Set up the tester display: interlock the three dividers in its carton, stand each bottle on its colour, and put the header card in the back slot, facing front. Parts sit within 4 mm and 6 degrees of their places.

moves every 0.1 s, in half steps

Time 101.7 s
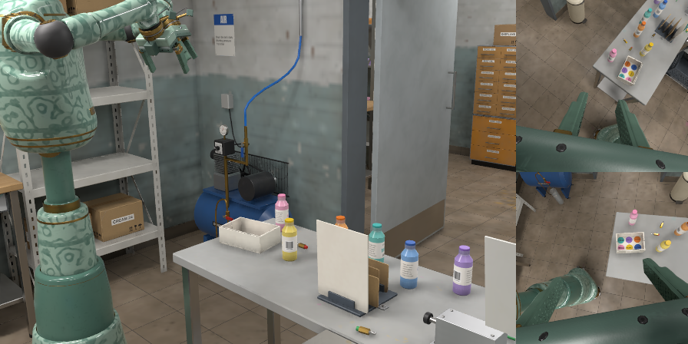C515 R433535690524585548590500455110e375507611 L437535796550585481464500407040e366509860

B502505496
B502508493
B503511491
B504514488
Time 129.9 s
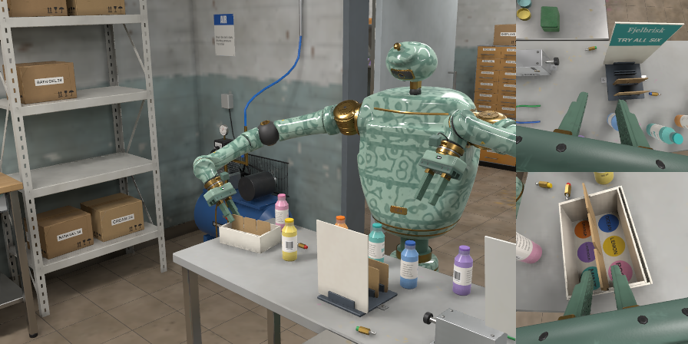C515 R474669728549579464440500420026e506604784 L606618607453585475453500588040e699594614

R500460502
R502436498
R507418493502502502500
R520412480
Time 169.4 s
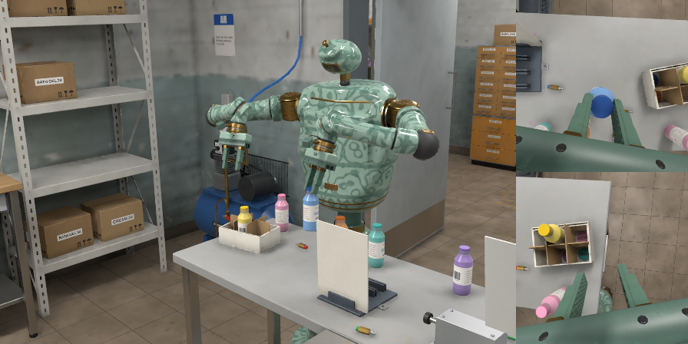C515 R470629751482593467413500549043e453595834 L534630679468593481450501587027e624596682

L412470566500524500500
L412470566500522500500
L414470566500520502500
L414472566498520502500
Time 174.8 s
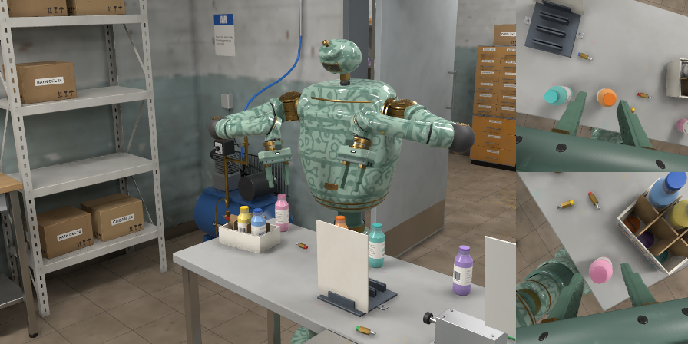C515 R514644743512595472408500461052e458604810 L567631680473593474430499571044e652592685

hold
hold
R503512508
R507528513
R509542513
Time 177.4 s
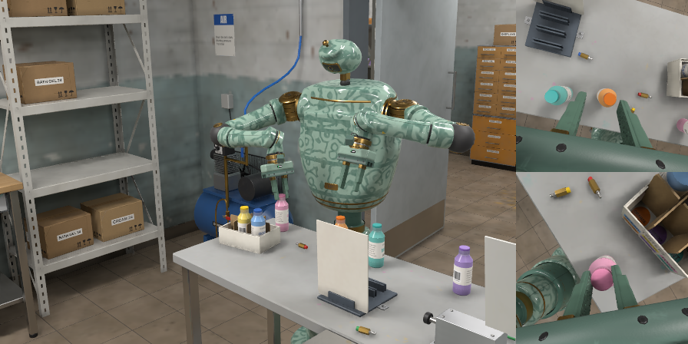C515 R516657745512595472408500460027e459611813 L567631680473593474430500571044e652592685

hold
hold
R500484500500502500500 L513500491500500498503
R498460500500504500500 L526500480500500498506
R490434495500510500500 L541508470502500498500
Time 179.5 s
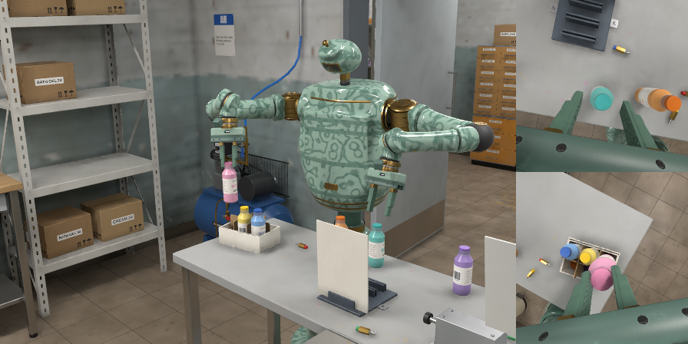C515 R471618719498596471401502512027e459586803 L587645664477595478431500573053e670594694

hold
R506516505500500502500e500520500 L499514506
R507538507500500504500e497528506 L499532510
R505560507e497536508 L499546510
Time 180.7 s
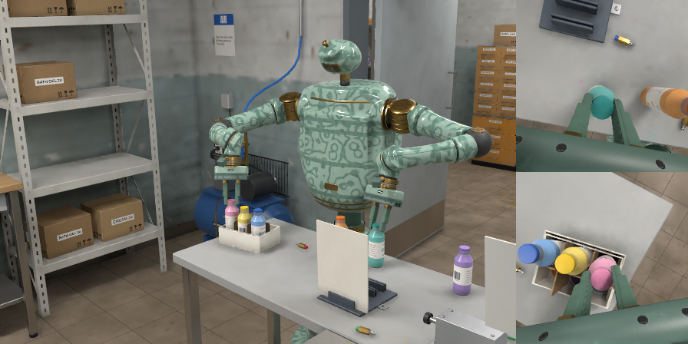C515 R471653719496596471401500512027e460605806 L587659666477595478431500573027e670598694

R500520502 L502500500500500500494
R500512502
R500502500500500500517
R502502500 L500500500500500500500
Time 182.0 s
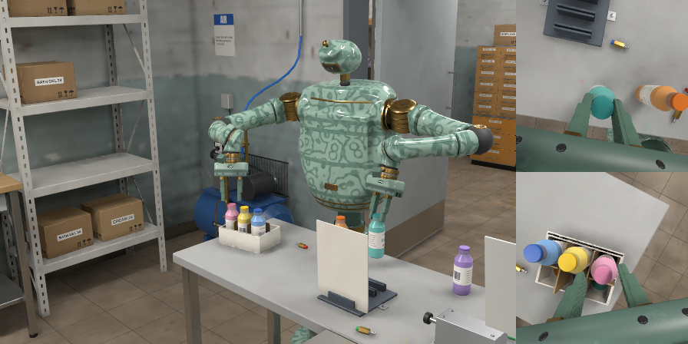C515 R471647720496596471401500514044e459603806 L587649666476595479434500575027e670596694

R488434541498516502500 L493398505498512500500
R480442566496524502500 L485394511500514500500
R474454584496526502500 L470398521500516500500
R474466590496526500500 L457404530498516500500
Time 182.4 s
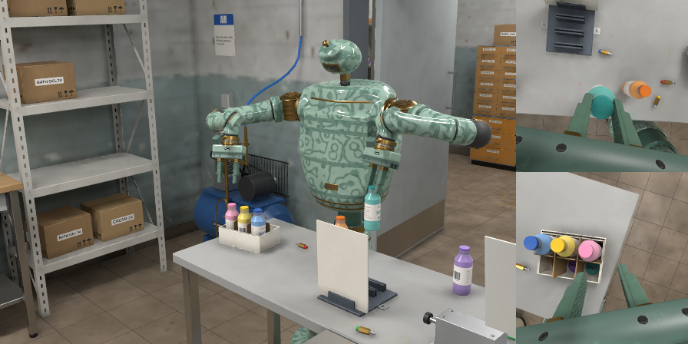C515 R467635735489594469405499531044e455597818 L582627669473595481443500582027e667591692

R473472594496528500500 L440420539500518500500
R473476594498528502500 L426436545500518500500
R473478594498528502500 L415456552500518500500
R476482590498526500500 L411472556498520502500
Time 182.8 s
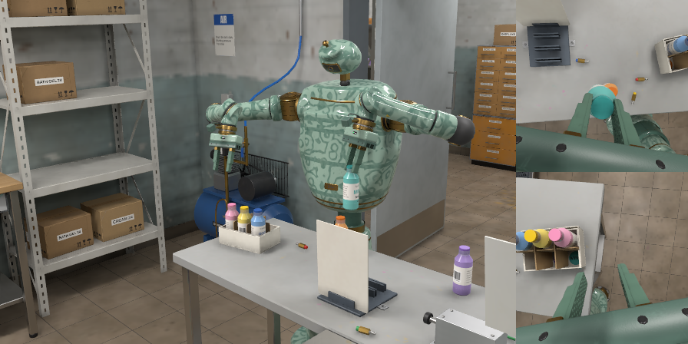C515 R461630755482593469413500550044e454594838 L565615679472595485455501589027e652586685

R479486576498522500500 L408486560498520502500
R484490561500516502500 L408496560500520502500
R488498543500512502500 L408502558500522500500
R491504529500510500500 L410502558500522500500
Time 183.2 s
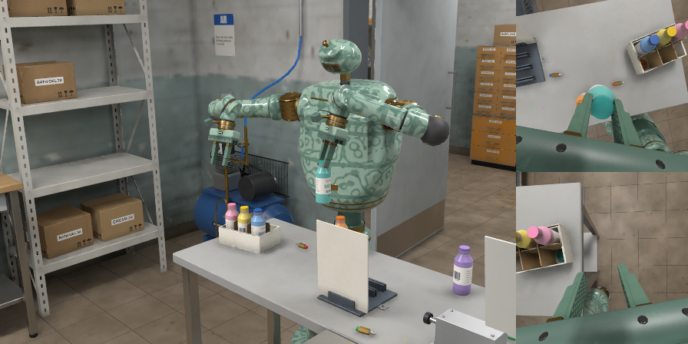C515 R458629766478593470420500560044e456592852 L545614692470595489470501595027e631585681

R495504516 L408500560500520502500
R499500506 L408500560500520502500
L408502558500520502500
L406502558500520502500
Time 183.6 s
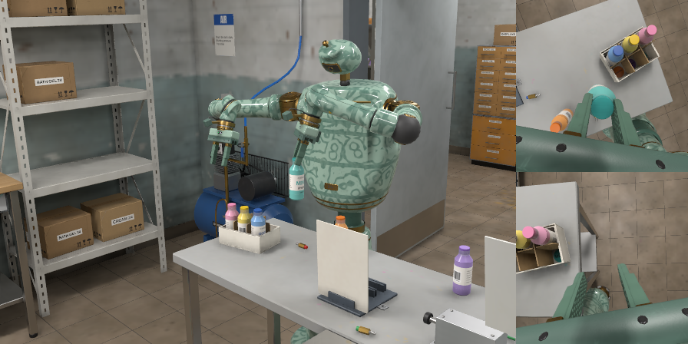C515 R458629768478593470421500561044e456592854 L525615705468595494484501599027e610584683

L408502558500520502500
L408502558500520502500
L408502560498518502500
L408502558498516502500
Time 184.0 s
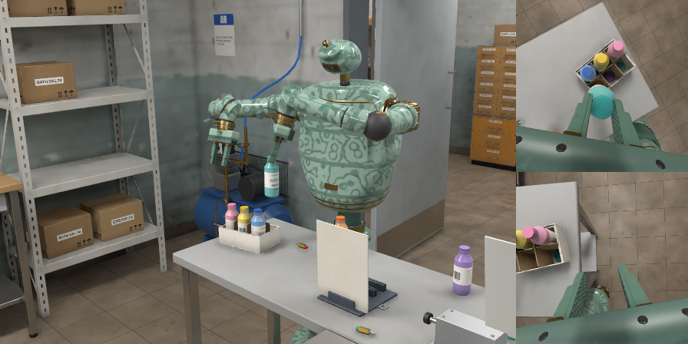C515 R457629768478593470421500561044e456592853 L504616718467595498499502600027e590582691

L408504558500516502500
L411506556500514502500
L419508551500512502500
L432510544500510502500
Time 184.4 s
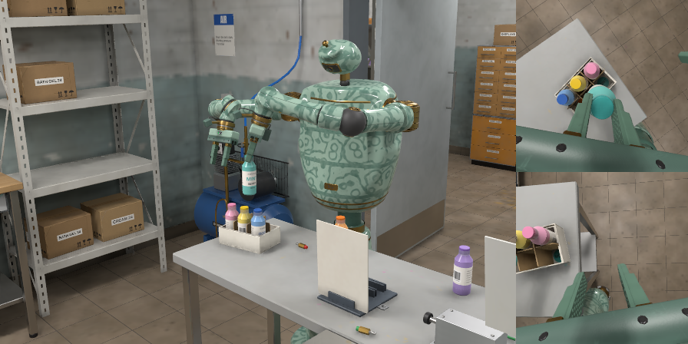C515 R457629768478593470421500561044e456592853 L486618729467595501509502600027e572581704

L451512530500508502500e458514544
L470514517500504502500e475518528
L488510505e493510509
L498502500
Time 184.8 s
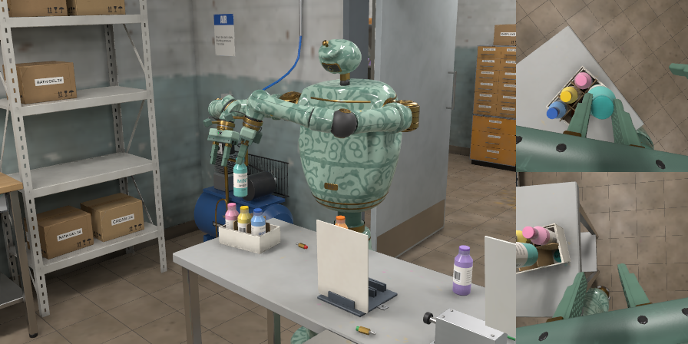C515 R457629768478593470420500561044e456592853 L480620733467594502512502599027e566583711

hold
hold
hold
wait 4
L500514498502500498500
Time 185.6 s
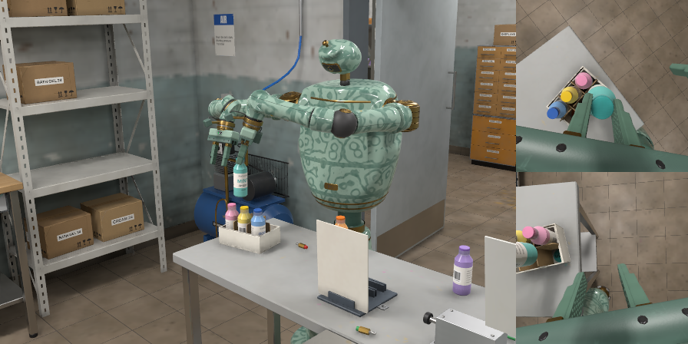C515 R457629768478593470421500561044e456592854 L480620733467594502511502599027e566583711

L500532496
L500548496502500498500
L502558498502500498500
L502564500502500498500
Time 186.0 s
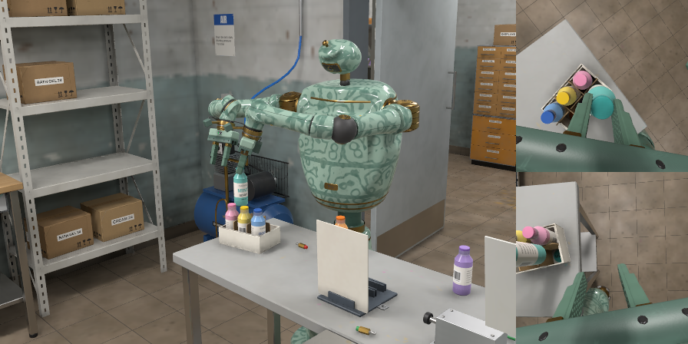C515 R457629768478593470421500561044e456592854 L480630732468595504511500599027e566589711

L502564502
L502566502
L502564500
L500560500
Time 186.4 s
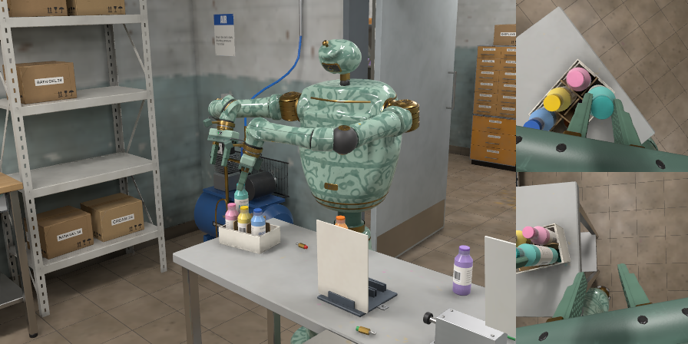C515 R457629768478593470421500561044e456592854 L480643732469595504512499599027e567598711

L500554500
L502542502
L502528502
L502520500
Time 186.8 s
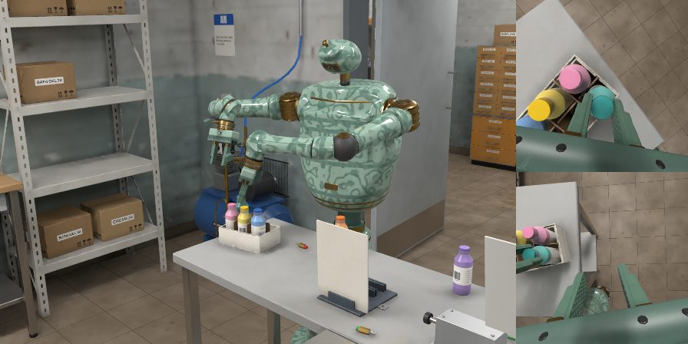C515 R457629768478593470421500561044e456592854 L480655732469595504511499599027e567604712

L502516500
L502510500
L500504500500500500517
hold
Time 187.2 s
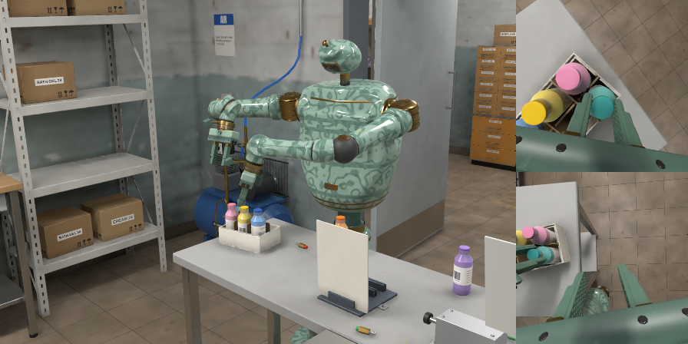C515 R457629768478593470421500561044e456592854 L480658732469595504511499599042e568605713

hold
hold
hold
hold
L502480502
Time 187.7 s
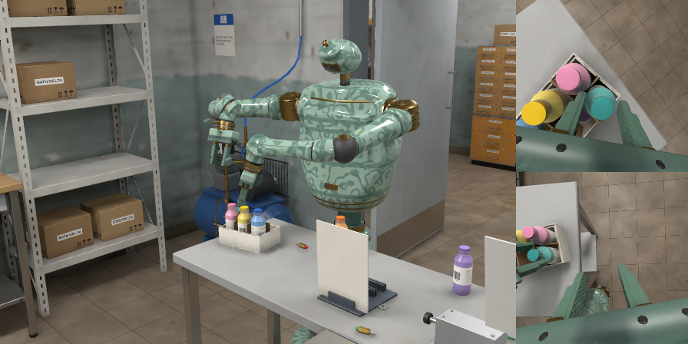C515 R457629768478593470421500561044e456592854 L480658732469595504511499599044e567605713

L504458500
L513440493500498500500e508474483
L528436484500496500503
L555448467500492500500
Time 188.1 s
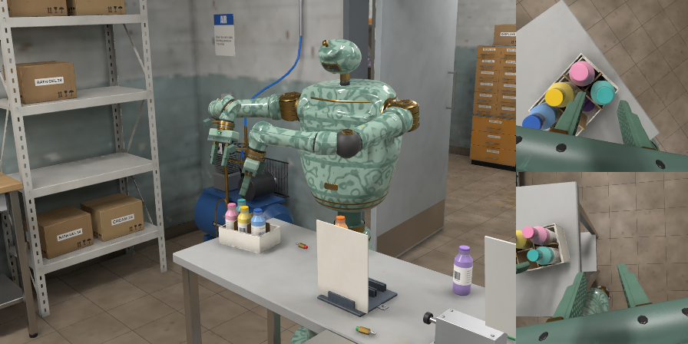C515 R457629768478593470420500561044e456592854 L484645730468595503509500600047e570600708

L579466453500488500504
L591482444500484500500
L596492442500482498500
L596498442500482498500
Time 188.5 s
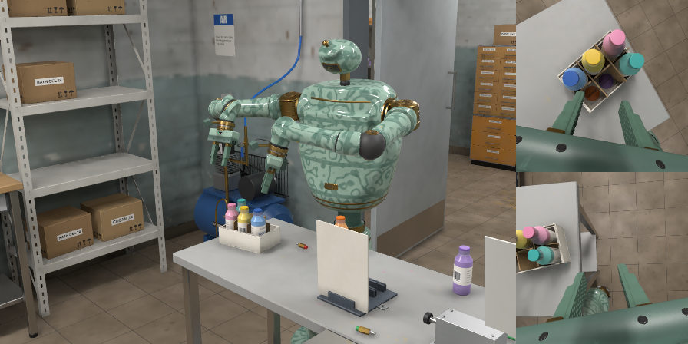C515 R458629768478593470420500561044e456592854 L503641718468595499497500600049e586598694

L593502444500482498503e591510454
L596502442500480500500
L596504442500480498500
L596504442500480498500
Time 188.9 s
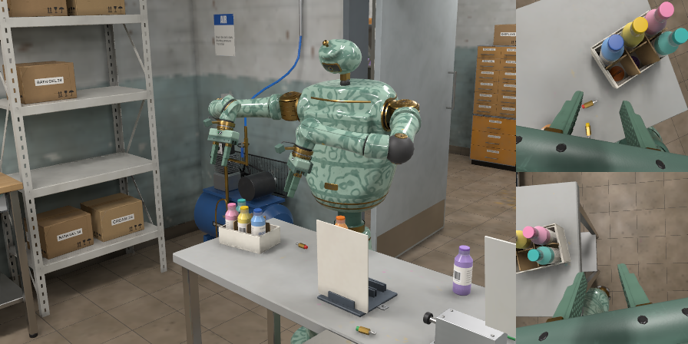C515 R458629768478593470420500561044e456592854 L524642705468595495483500599052e606599685

L596504442500480498500
L596504442500482498500
L595504444500482500500
L593506444500482500500
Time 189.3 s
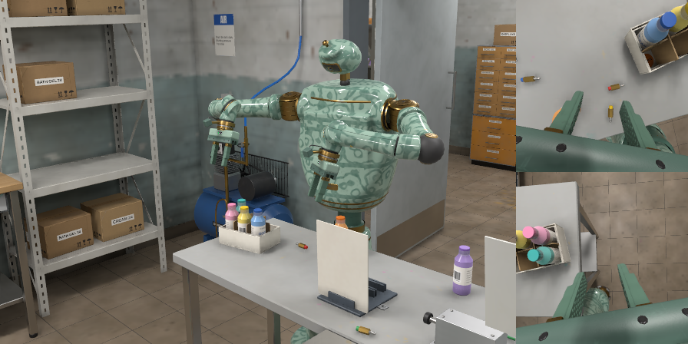C515 R458629768478593470420500561044e456592854 L544642693469594490469500595052e628599682

L589506446500484498500
L578508455500488498500
L562508463500492498500
L543510474500494498500
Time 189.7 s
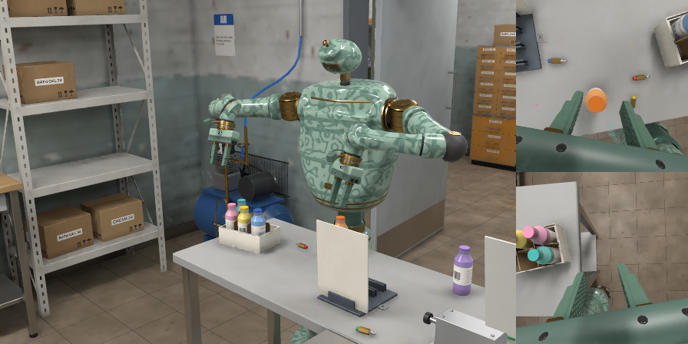C515 R458629768478593470420500561044e456592854 L560644684470595488462500592052e647599684

L528510482
L515506491500498500500
hold
hold
hold
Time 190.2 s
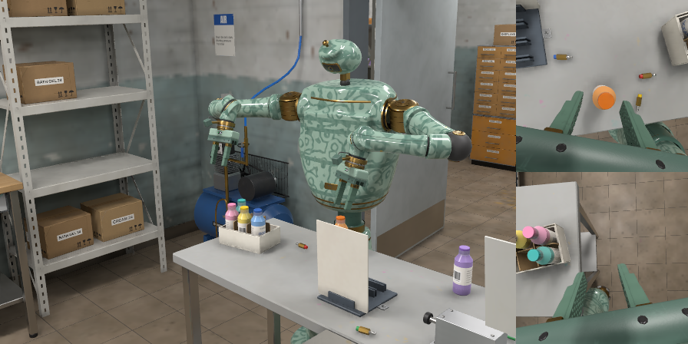C515 R458629768478593470421500561044e456592854 L562645682471595487460500592052e651599686

hold
L499514506
L499532512
L497546514
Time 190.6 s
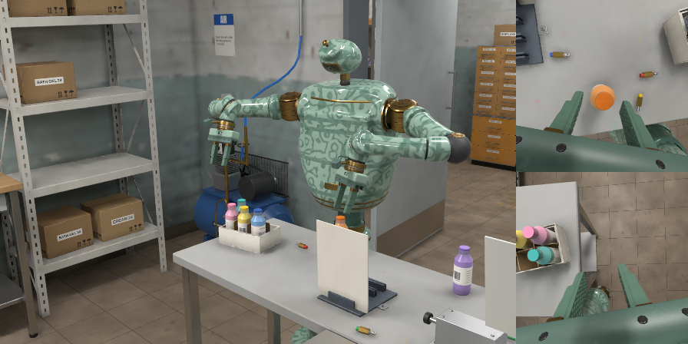C515 R458629768478593470420500561044e456592854 L562650684471595487460500592052e650600686

L497552510
L495544506
L498532502
L500516500
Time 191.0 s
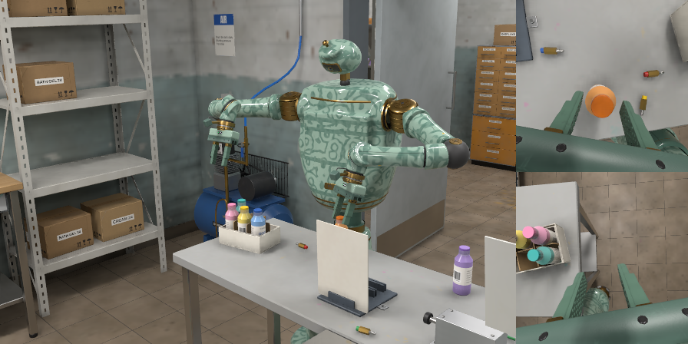C515 R458629768478593470420500561044e456592854 L561659685471595488460500592052e650605686

L500504500
hold
L500498502500500500495
hold
L500500500
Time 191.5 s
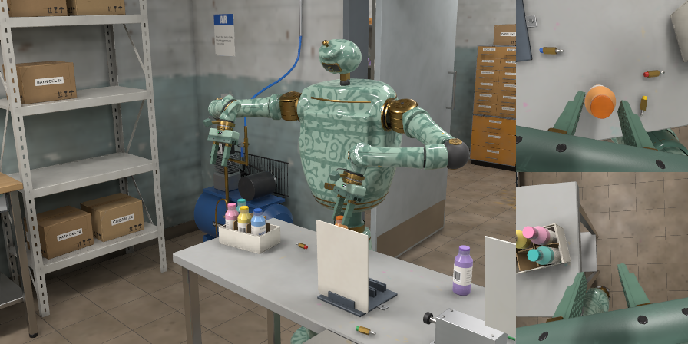C515 R458629768478593470421500561044e456592854 L561659685471595487460500592047e649605687

hold
hold
L502500500500500500476
hold
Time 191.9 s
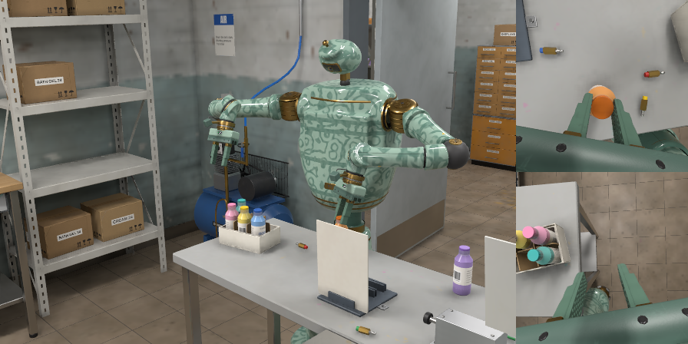C515 R457629768478593470421500561044e456592854 L561659684471595487460500592027e649605687

L500500502500500500494
hold
hold
hold
L496482504500502500500
